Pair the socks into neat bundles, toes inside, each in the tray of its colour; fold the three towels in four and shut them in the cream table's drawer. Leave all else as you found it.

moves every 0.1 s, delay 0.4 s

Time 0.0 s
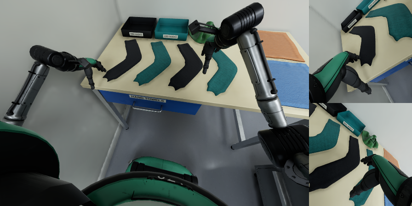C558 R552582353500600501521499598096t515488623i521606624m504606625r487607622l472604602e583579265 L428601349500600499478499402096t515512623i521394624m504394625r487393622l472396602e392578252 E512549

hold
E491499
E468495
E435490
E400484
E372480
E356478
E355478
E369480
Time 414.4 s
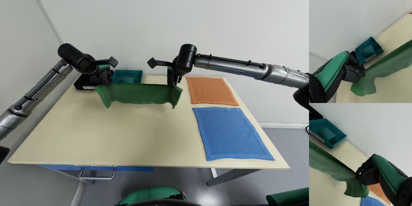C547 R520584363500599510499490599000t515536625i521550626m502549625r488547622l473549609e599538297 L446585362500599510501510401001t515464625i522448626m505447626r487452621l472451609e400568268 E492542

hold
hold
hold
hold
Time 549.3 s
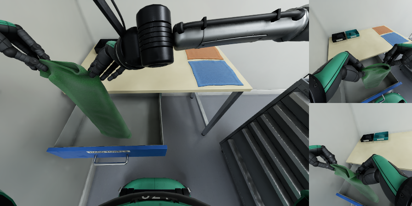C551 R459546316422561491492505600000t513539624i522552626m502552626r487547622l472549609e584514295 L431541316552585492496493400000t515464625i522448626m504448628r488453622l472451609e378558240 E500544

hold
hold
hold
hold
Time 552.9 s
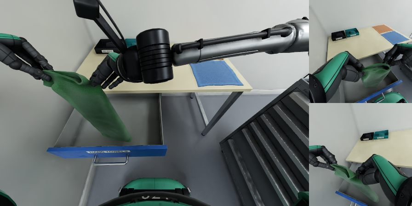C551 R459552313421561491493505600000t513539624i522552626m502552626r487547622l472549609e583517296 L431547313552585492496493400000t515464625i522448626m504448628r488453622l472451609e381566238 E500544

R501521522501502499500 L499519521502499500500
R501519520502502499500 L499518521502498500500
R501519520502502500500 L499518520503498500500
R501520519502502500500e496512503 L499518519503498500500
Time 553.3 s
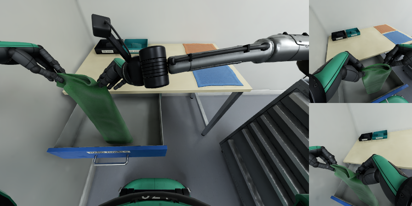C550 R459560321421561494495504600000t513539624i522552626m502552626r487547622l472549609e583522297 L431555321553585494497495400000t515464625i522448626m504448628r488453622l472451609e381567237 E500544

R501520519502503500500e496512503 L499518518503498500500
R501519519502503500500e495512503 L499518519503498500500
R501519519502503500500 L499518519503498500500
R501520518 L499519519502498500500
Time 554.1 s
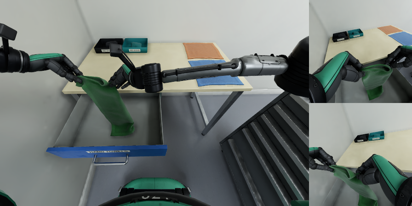C551 R459574337421561501501499600000t513539624i522552626m502552626r487547622l472549609e580531299 L431569336553585502501501400000t515463625i522448626m504448628r488453622l472451609e383570240 E500544

R501520519502502499500 L499518518503498500500
R501519519502502499500 L499518518
R501520518501502500500 L500520519502499500500
R501520519501503500500 L500519519502499500500
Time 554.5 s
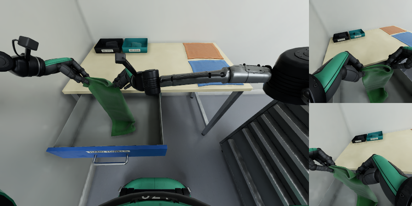C551 R459581344421561505504496600000t513539624i522552626m502552626r487547622l472549609e578537300 L431577344553585506504505400000t515463625i522448626m504448628r488453622l472451609e385572242 E500544

R501520519502502500500 L500519519503498501500
R500519519502502500500e490513500 L499518518503498501500
R501518517502502500500e491511500 L499516517502498500500
R501515515 L499515514502499500500
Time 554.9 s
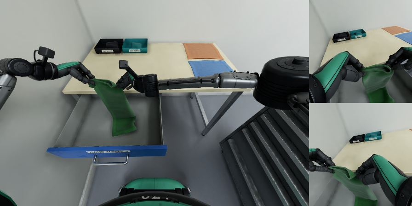C551 R459589352421561508506495600000t513539624i522552626m502552626r487547622l472549609e575542300 L431584352553584509505507400000t515463625i522448626m504448628r488453622l472451609e388575245 E500544

R501513511501502500500 L500511511502499500500
R501508508 L500508508
R500505504
hold
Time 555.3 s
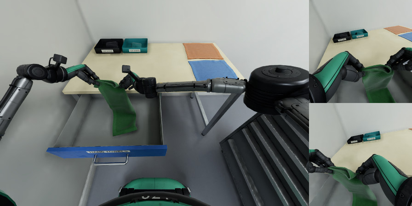C551 R459596359422561512509492599000t513539624i522552626m502552626r487547622l472549609e571547300 L430591359552584512507510401000t515463625i522448626m504448628r488453622l472451609e391578249 E500544

L499499500
hold
R501500500
hold
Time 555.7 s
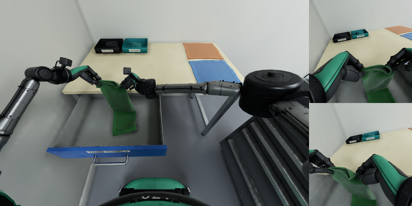C551 R458599362422561513510492599000t513539624i522552626m502552626r487547622l472549609e569550300 L430594362552584514508512401000t515463625i522448626m504448628r488453622l472451609e393580250 E500544

hold
hold
hold
hold
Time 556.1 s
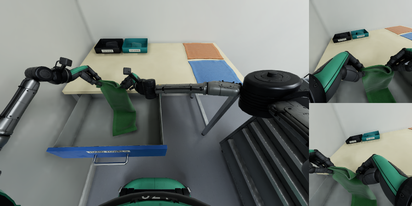C551 R459599362422561513510492599000t513539624i522552626m502552626r487547622l472549609e569550300 L430594362552584514508512401000t515463625i522448626m504448628r488453622l472451609e393580250 E500544

hold
hold
hold
hold
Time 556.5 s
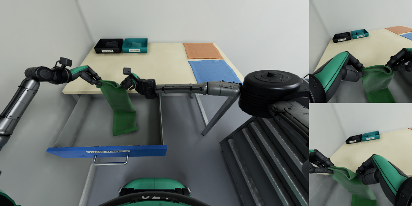C551 R459599362422561513510492599000t513539624i522552626m502552626r487547622l472549609e569550300 L430594362552584514508512401000t515463625i522448626m504448628r488453622l472451609e393580250 E500544

R501503501500500499500 L500502501500499500500
R501507503 L500506501
R502512505501500499500 L501512502501499500500
R502516506501500499500 L501515502501498501500
R503520506501500498500 L502518501502497501500
R503522505501500498500e494510498 L503520500502497501500
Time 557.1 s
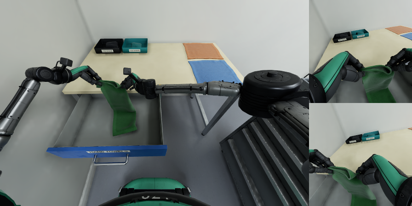C551 R459600362422561513510491599000t513539624i522552626m502552626r487547622l472549609e569551300 L431595362552584514508512401000t515463625i522448626m504448628r488453622l472451609e394580251 E500544

R504523503502499498500e495511497 L504521499502497501500
R504522501502499498500 L504521498501497501500
R504522499501499498500 L504520494501497501500
R504522496501499498500 L504519489501496501500
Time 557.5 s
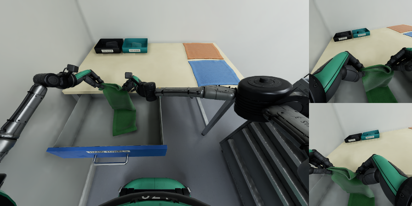C551 R459607365423562514510490599000t513539624i522552626m502552626r487547622l472549609e567554299 L431601363551584517511514402000t515463625i522448626m504448628r488453622l472451609e395582249 E500544

R504522494501499498500 L504518485502496501500
R504520492502499498500 L505518483502496501500
R504519492501499498500 L505518482501497501500
R504518491501499498500e501507497 L504516483500498501500
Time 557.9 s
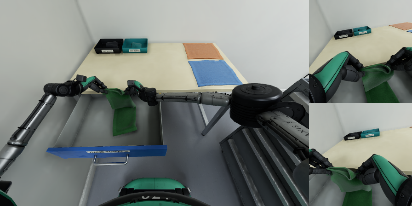C551 R461615365424564514508488599000t513539624i522552626m502552626r487547622l472549609e566559298 L433610362549585521515516402000t515463625i522448626m504448628r488453622l472451609e397585246 E500544

R504516491501499497500e501505498 L504516483499498502500
R504515489501498497500e502505497 L504516483499499502500
R504514488500498497500 L504515482499499502500
R504513487500498497500 L503514482499499502500
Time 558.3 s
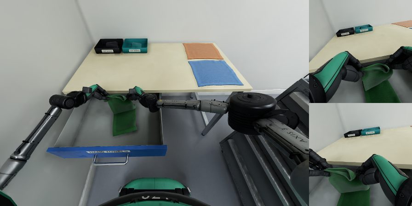C551 R462623362426565514506486599000t513539624i522552626m502552626r487547622l472549609e566565295 L435618355546585525519518404000t514463625i522448626m504448628r488453622l472451609e399589238 E500544

R504514485500499497500 L504515482499499502500
R504514485500499497500 L504515482499499502500
R504513485500499497500 L504516482498499502500
R503512486501498497500 L503515482498499502500
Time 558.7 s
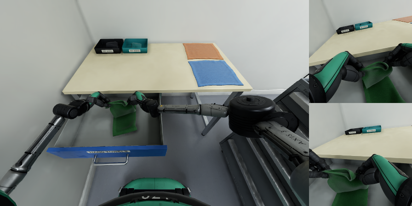C551 R463629357428568512503485599000t513539624i522552626m502552626r487547622l472549609e567567294 L437624348544587525521517404000t514463625i522448626m504448628r488453622l472451609e400591232 E500544

R503513486501498497500 L503515482497499502500
R503513487500499496500 L503516482497500502500
R503513486500499496500e501502499 L504516483496501502500
R503512486501499497500e501502499 L504516483496501502500
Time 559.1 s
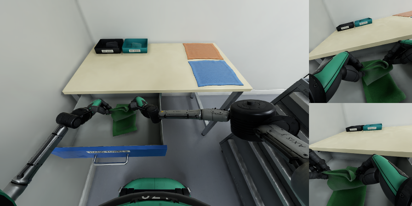C551 R464634351430571511501485599000t513539624i522552626m502552626r487547622l472549609e568569292 L438630341541588524522516404000t514463625i522448626m504448628r488453622l472451609e403592225 E500544

R503512487501499497500 L504516484496500502500
R503512487500499497500 L503516484496500502500
R502510487500499497500 L503515485497500501500
R502509489500499497500 L502513487497500501500
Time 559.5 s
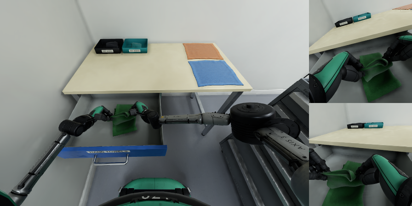C551 R465639346433574510498484599000t513539624i522552626m502552626r487547622l472549609e569571291 L439637334538590520521512403000t514463625i522448626m504448628r488453622l472451609e404593220 E500544

R502507492 L502510490498500501500
R501505494500499498500 L501506493498501501500
L501503496
L500501498
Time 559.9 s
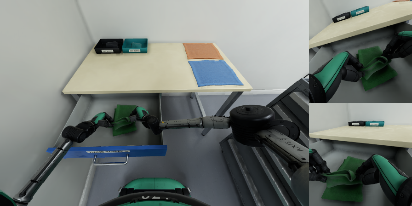C551 R466644340436576510496484599000t513539624i522552626m502552626r487547622l472549609e570572290 L441643328536592516521508403000t514463625i522448626m504448628r488453622l472451609e406593216 E500544

hold
hold
hold
hold
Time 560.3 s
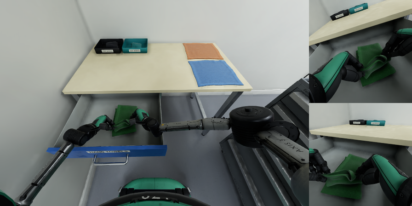C551 R467646338437577509495484599000t513539624i522552626m502552626r487547622l472549609e570573290 L441646326536592513520506402000t514463625i522448626m504448628r488453622l472451609e406593214 E500544

R501500499 L500500499
R501501498 L500501497499500500500
R502503496 L500503495498500500500
R502503494499499500500 L501504494497501500500
R502503493 L501505493497501499500
R502503493499499500500 L501506492497502499500
R503504493 L502506491497502499500
